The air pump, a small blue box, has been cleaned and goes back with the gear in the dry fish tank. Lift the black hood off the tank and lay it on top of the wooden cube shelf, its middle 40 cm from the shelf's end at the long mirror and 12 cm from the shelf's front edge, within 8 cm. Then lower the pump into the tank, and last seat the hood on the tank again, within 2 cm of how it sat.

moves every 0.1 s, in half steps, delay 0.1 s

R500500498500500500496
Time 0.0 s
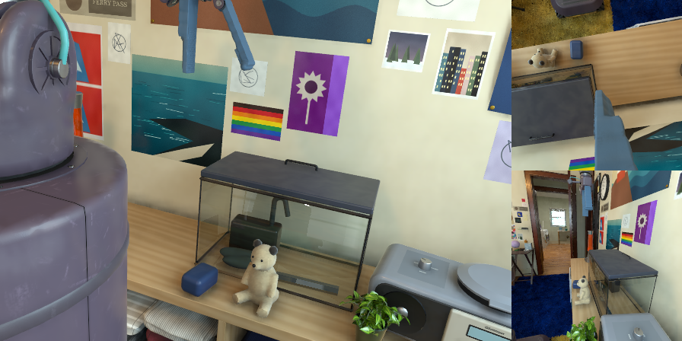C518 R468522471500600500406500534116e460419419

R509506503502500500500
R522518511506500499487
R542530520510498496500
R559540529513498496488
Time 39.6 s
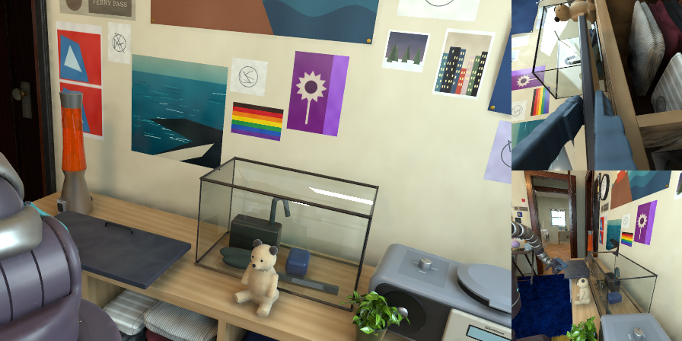C518 R415632455593501535499600499015e347581404

hold
R500480498
R497458496504500497500
R495430497
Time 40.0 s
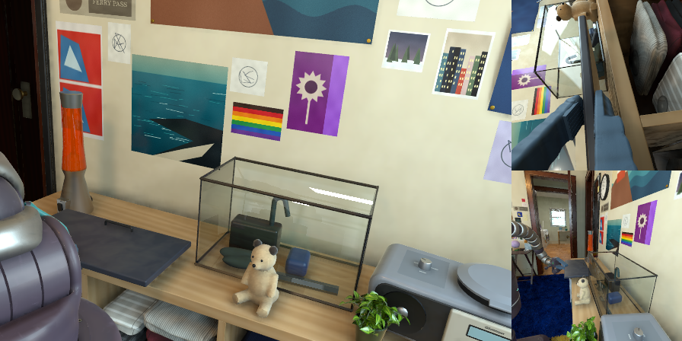C518 R415628455593500536500600499015e347577404

R493410497
R493390495
R491374495
R491368495504506497500
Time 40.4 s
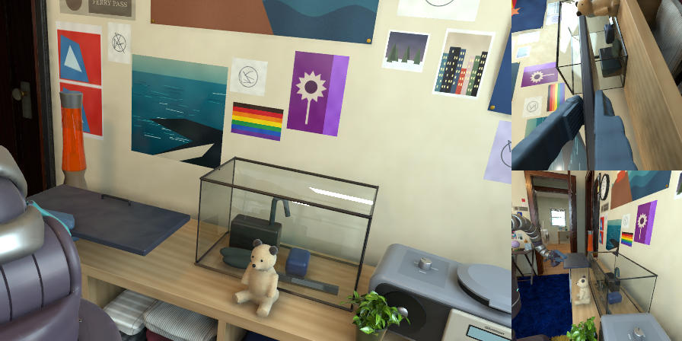C518 R414605454593501537499600499015e346553402

R491368495
R497368494
R511372494
R551402500
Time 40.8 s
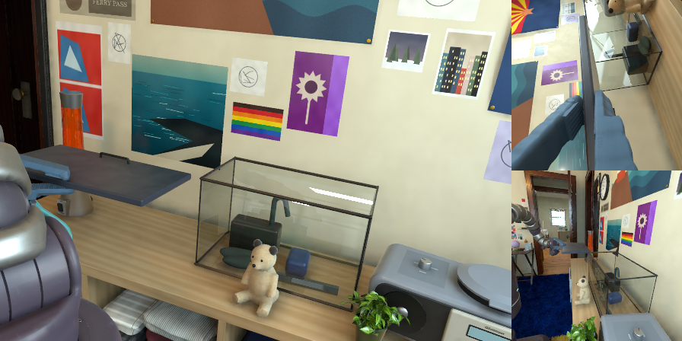C518 R414578454593502536498600499015e349528398

R594438505
R621472507e578458544
R625494508
R629504505
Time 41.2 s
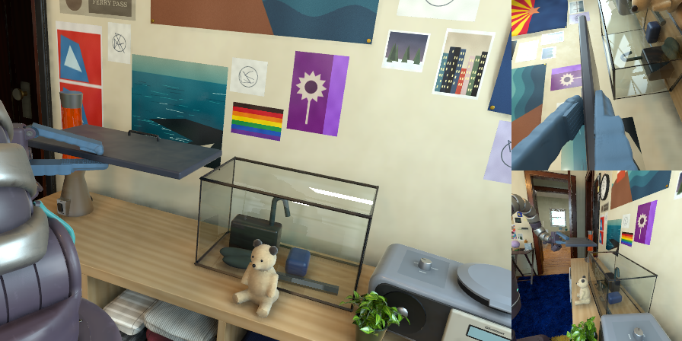C518 R438570456593500536500600499015e364518405

R629502505
R628502504
R630504499
R631506493
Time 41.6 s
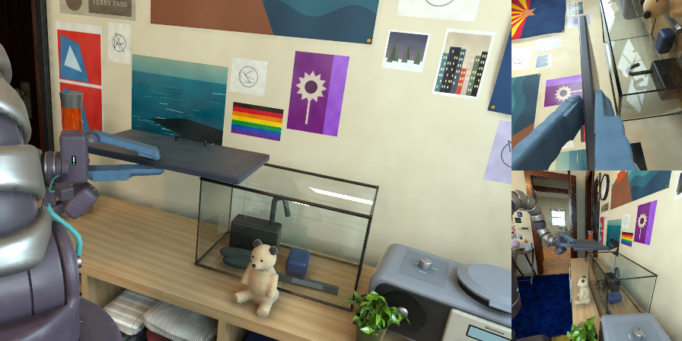C518 R466570458593500536500600499015e380518412

R630506489
R627502485
R629504481502502502500
R626504478
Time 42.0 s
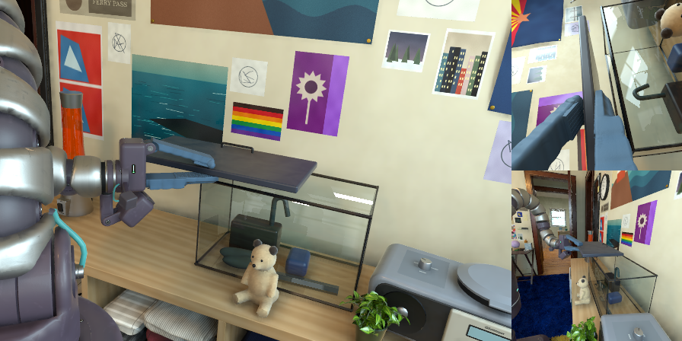C518 R494571456593501536499600499015e395521417

R624504476502504500500
R608504480
R592502481
R566504485502500500500
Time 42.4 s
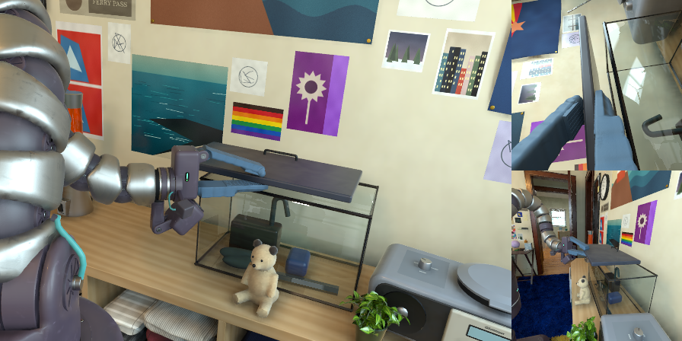C518 R517572452594501534499600499015e408526420

R543502491
R519502495502500500500
Re537466514
Re534464513
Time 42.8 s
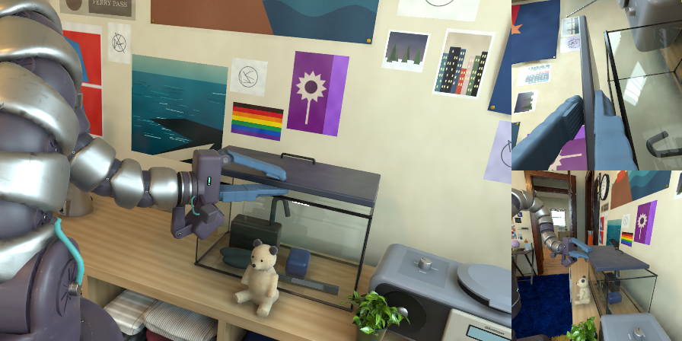C518 R523572451594501534499600498015e412528420

Re535462517
Re535464515
Re535464515
Re535464515
R500500500
